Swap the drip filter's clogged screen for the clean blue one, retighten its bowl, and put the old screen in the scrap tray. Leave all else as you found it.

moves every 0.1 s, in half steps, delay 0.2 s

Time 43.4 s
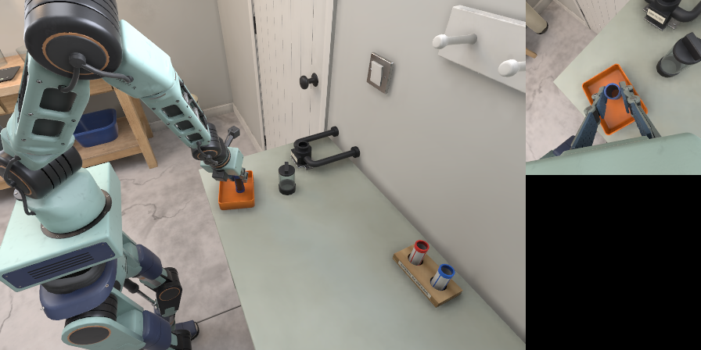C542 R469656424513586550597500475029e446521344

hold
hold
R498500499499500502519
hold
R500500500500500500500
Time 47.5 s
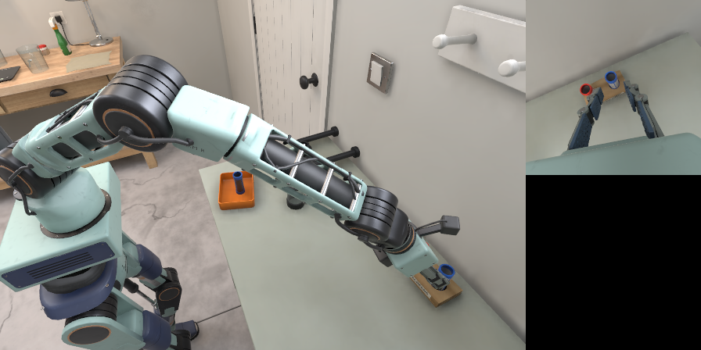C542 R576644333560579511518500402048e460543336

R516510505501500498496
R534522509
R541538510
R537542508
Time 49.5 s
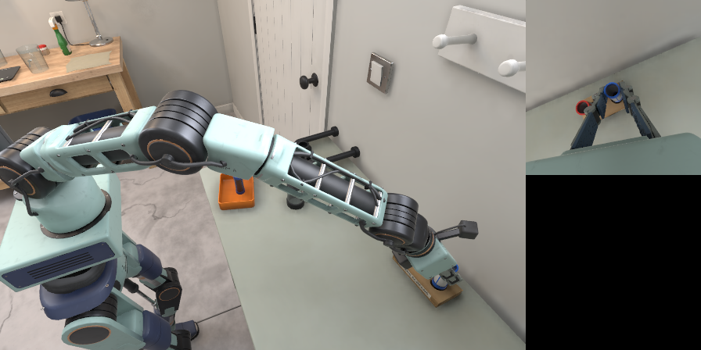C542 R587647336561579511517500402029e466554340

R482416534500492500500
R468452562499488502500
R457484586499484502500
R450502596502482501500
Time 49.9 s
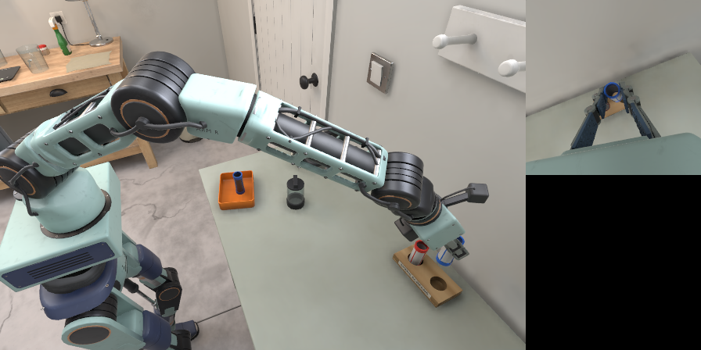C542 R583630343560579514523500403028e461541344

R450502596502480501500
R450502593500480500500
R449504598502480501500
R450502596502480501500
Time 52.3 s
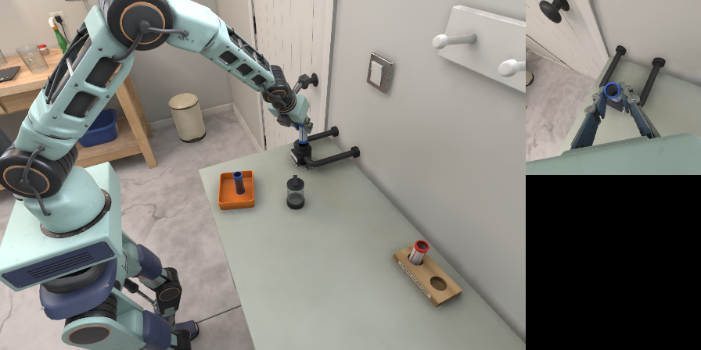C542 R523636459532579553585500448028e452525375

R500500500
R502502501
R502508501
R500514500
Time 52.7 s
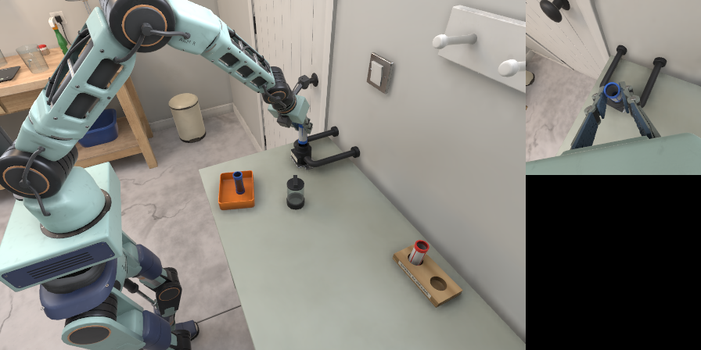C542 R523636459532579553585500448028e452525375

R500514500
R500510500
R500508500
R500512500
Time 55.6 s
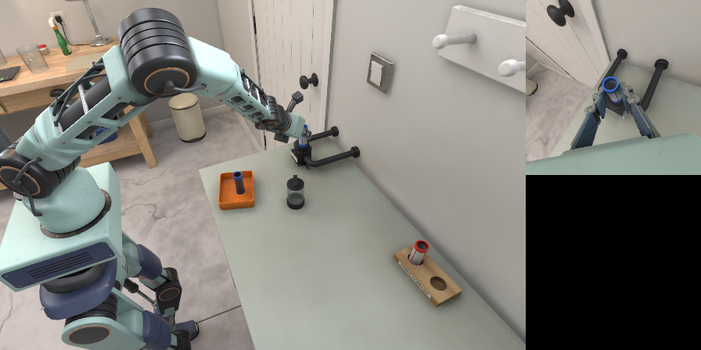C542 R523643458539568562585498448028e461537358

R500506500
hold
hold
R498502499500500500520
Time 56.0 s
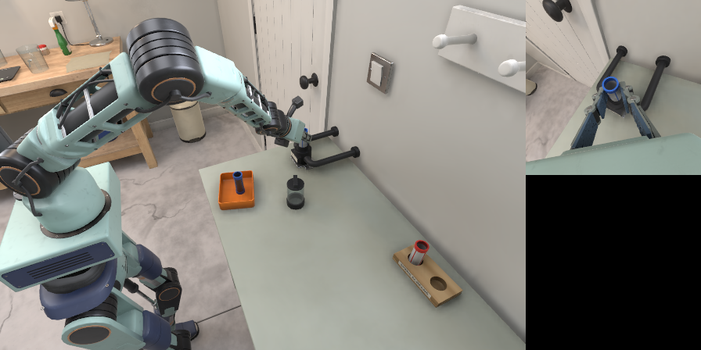C542 R523645458540567562585498448029e462539358

hold
hold
hold
hold
hold
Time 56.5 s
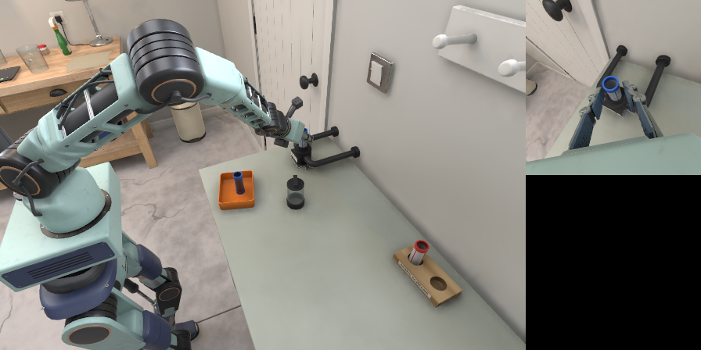C542 R522646458540567563585498448049e463539358

R497492494
R490480482
R480466467
R472454456499500502500
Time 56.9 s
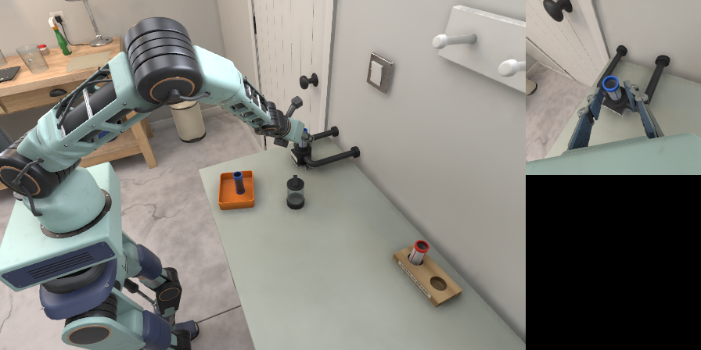C542 R522644456540567562585498448049e461537356

R474456441487492506500
R481468422468482511500
R487478411456474516500
R492478407450472517500
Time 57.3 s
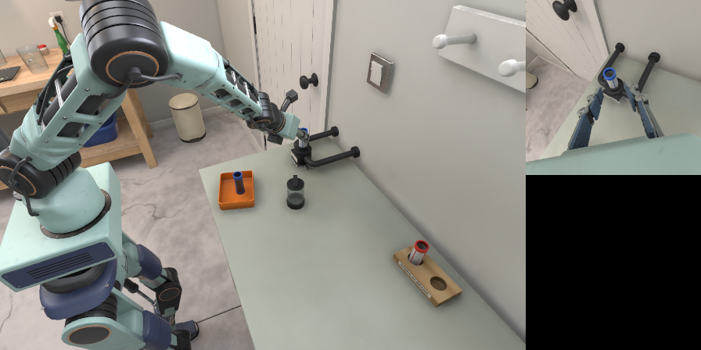C542 R516635443533575557588496453049e451524354

R495480402448470518500
R495482402445470519500
R495486402445470519500
R494492404445472519500
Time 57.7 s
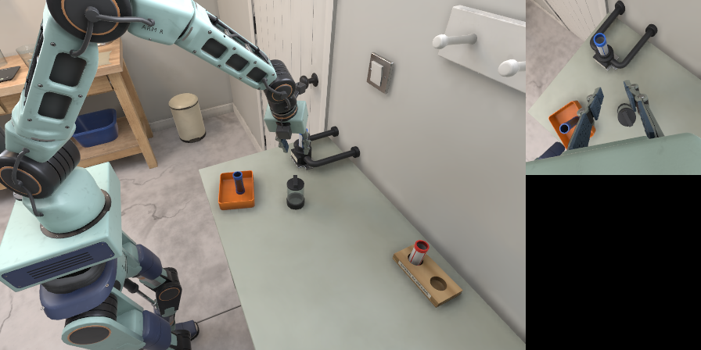C542 R514631422512595530597495476049e443515364

R496506424457478514500
R498524460475488506500
R499530486489494503500
hold
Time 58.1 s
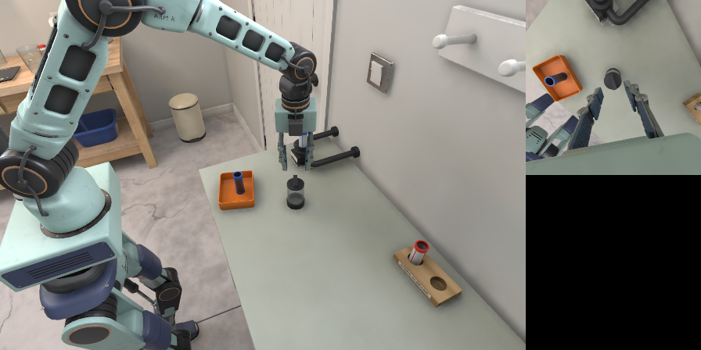C542 R513632407501600502600500492049e445518371

hold
hold
hold
R499512506500500500479
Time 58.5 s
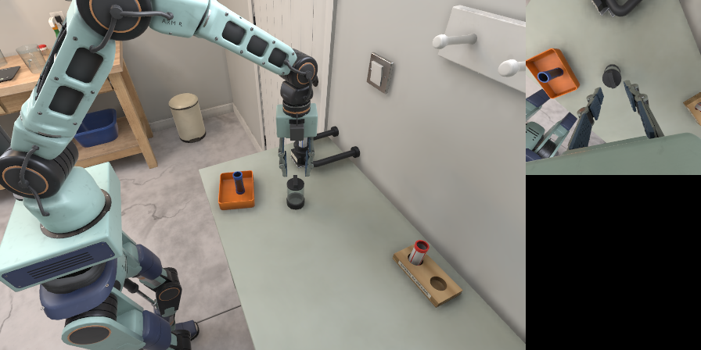C542 R513634406500600500600500493049e447519372

R498526511
R497536512
R499540509
R500536504
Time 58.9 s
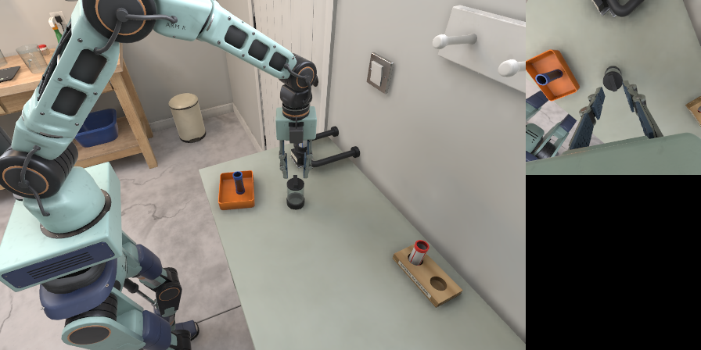C542 R513639408500600500600500493031e448521373

R502528501
R500516500
hold
hold
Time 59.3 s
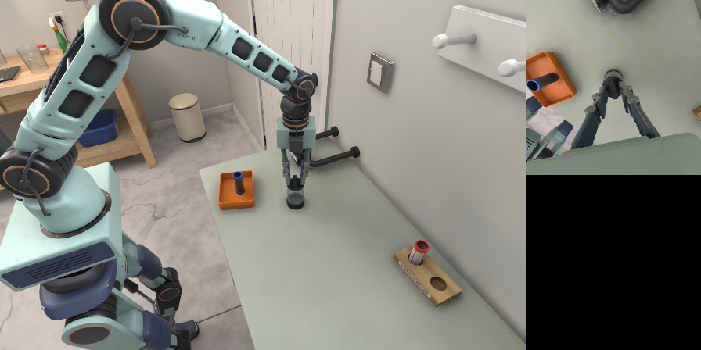C542 R513645409500600500600500493028e451524374

hold
hold
R500500500500500500472
hold
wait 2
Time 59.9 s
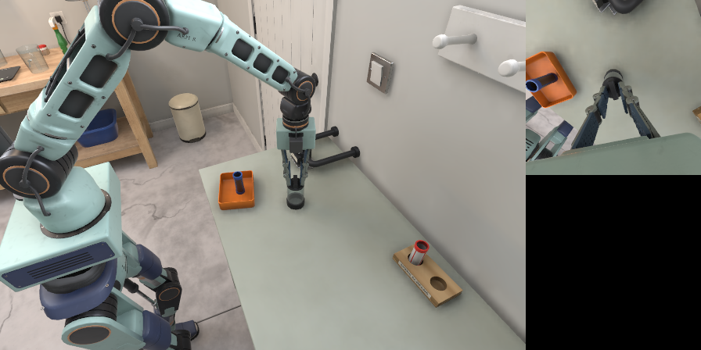C542 R513645409500600500600500493015e451524374

hold
hold
R500488500
R500468500
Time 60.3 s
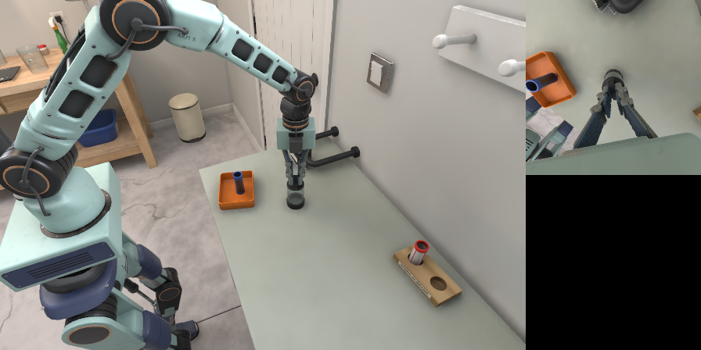C542 R513645409500600500600500493011e451524374

R500446507500490500500
R503432518500470500500
R507434527500452500500
R507454532499442502500
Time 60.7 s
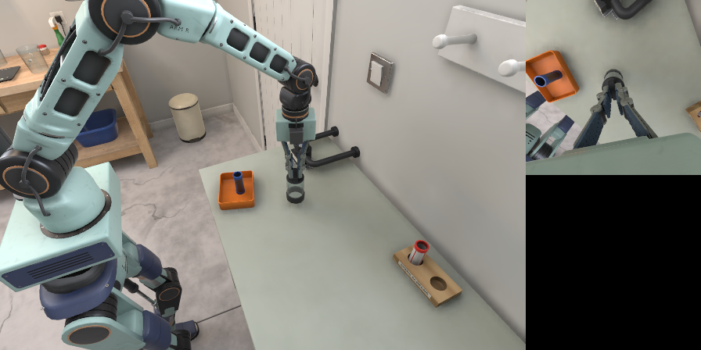C542 R513635411500600500600500504011e447520373

R508468535500436500500
R509474536502436501500
R508476535502436501500
R508478535500436500500
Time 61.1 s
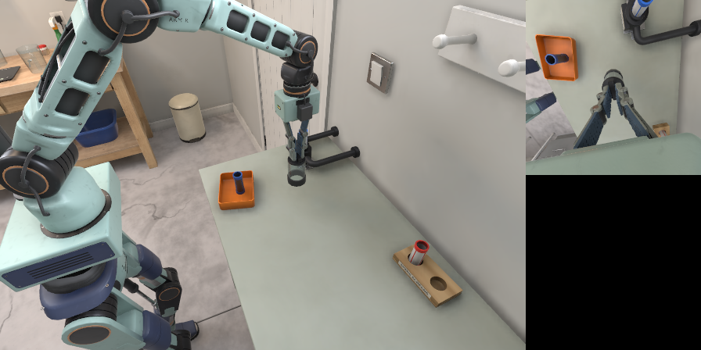C542 R515626418500600500588500548011e448521373

R508476537500436500500
R508476537500436500500
R509476536502436501500
R507476536503434499500
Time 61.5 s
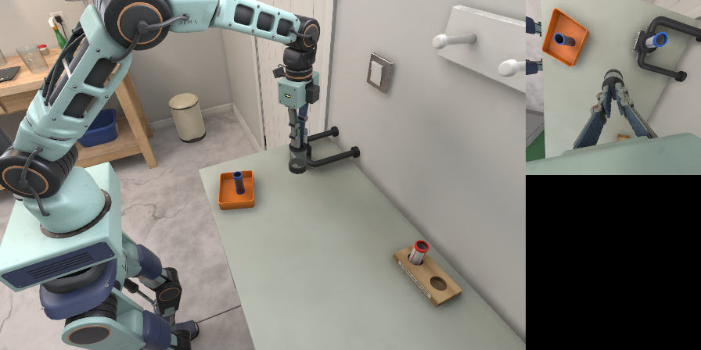C542 R517621426500600499555501583011e451524374

R507476536503434499500
R507476536500436500500
R509476536500436500500
R508476537500436500500
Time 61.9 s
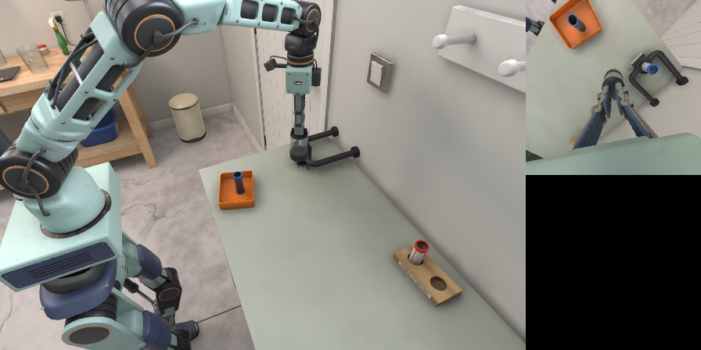C542 R518616433500600500509500600011e454528377

R509476540500436500500
R511478548501436498500
R515482562502440501500
R519490578500452500500
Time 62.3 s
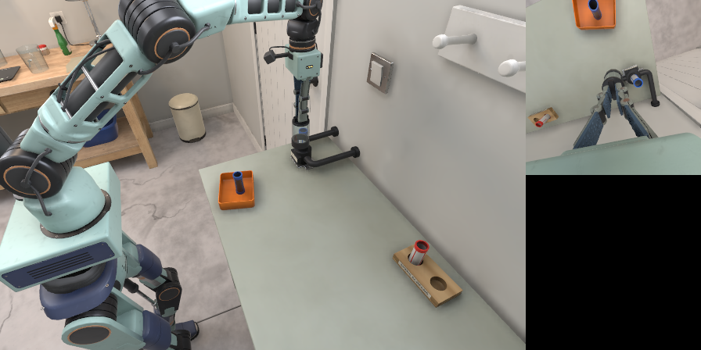C542 R520610443500600500461500592011e457533382

R518498580500468500500
R512504563501486498500
R508504537
R505500515
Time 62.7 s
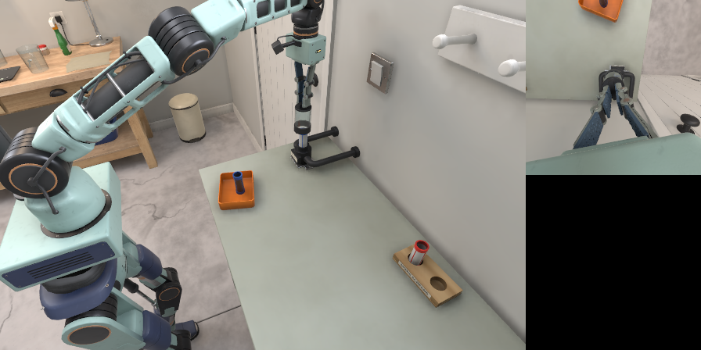C542 R523609458499600500439500579011e459547399

hold
R500498500
hold
hold
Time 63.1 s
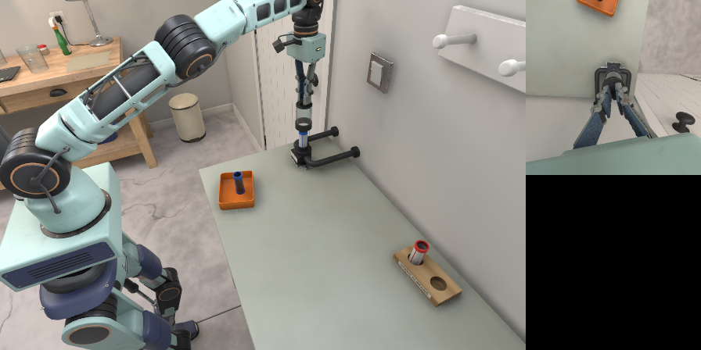C542 R524610460500600500439500580011e459549402

R500518500
R500540500
R501556498
R501560498
R501554498500500500500
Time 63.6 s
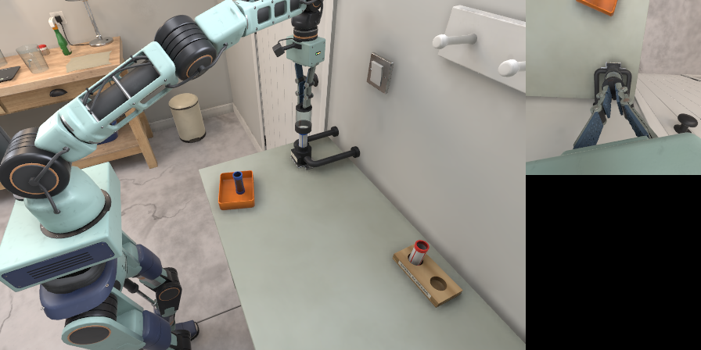C542 R524615460500600500439500579011e460549400

R500544500
R498524499
R500506500
hold
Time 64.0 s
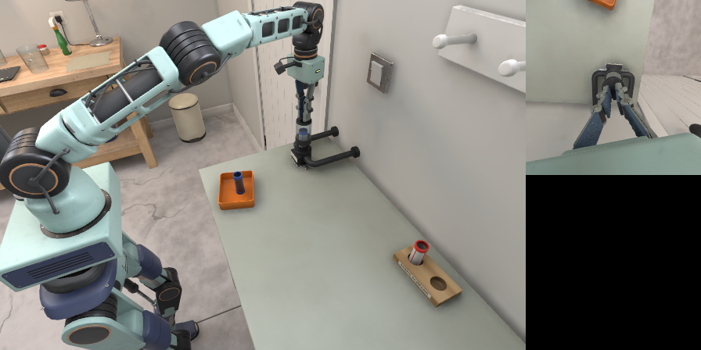C542 R524626460500600500439500579011e461551398

hold
R500502500
R500504500
R500506500
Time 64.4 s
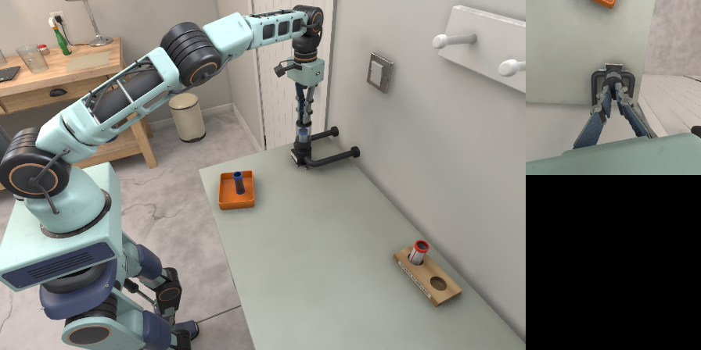C542 R524626460500600500439500579011e461551398

hold
R500504500
R500506500
R500510500
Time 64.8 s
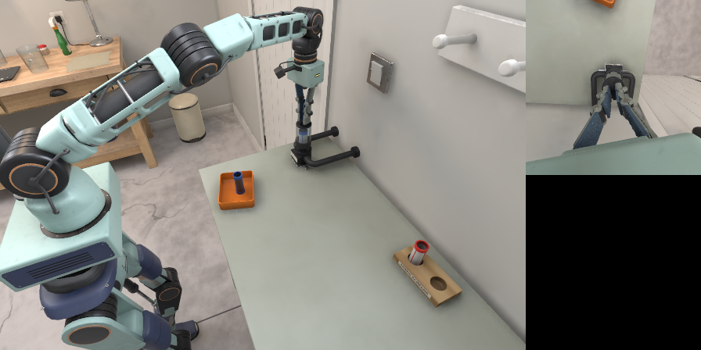C542 R524627460500600500439500579011e462552398

R500510500
R498508499
hold
hold
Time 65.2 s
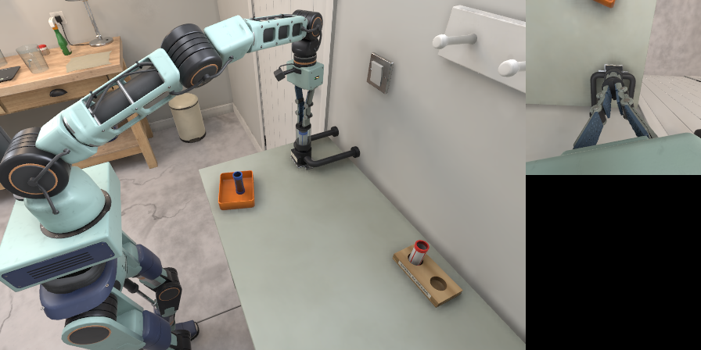C542 R524629460500600500439500579011e462552398

hold
R503502499500508500500
R503502499500548500500
R503504499500590500500
R502504501498610499500
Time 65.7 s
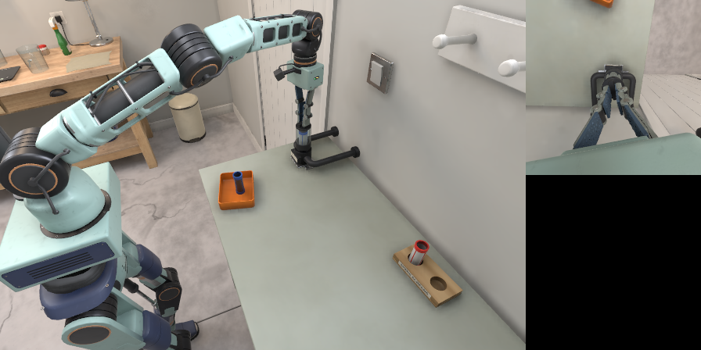C542 R524629460500600500451500587011e462552399

R502502501498612499500
R503502499498612499500
R503502499498610499500
R503502499498612499500e497498505
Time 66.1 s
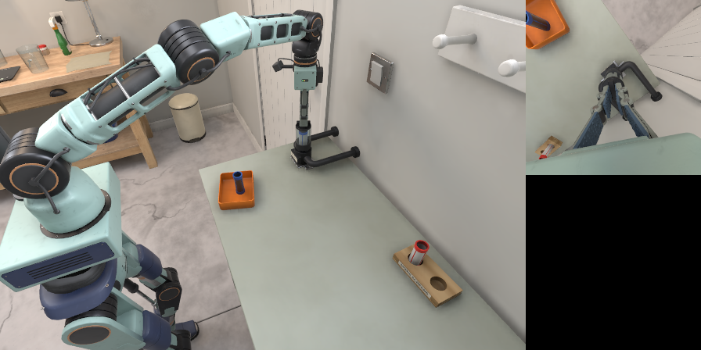C542 R524629460500600500531500595011e460550400

R503502499498612499500
R503502499498612499500
R503502499498612499500
R503502499498612499500
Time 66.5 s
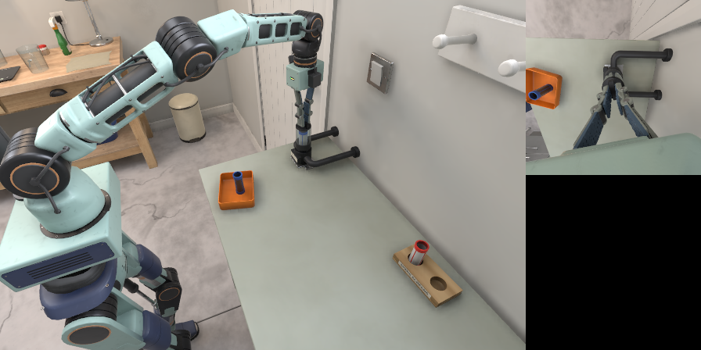C542 R524629460500600501591500541011e459549401

R503502499497610501500
R503502499497612501500
R503502499496614500500
R503502499497612498500
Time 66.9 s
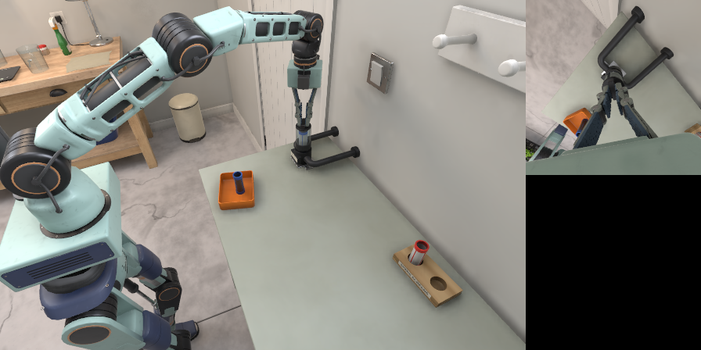C542 R524629460499600501591501459011e457548404

R503502499498612499500
R503502499498612499500
R503502499497614501500
R503502499497614501500
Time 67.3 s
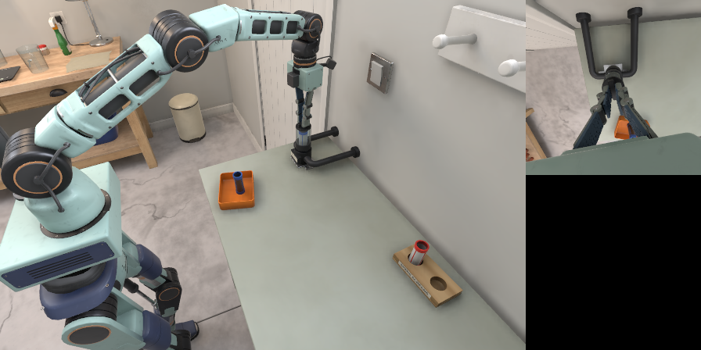C542 R524630460500600501531501405011e455546407

R504502498498612499500
R504502498498610499500
R504502498498614499500
R504500498498612499500
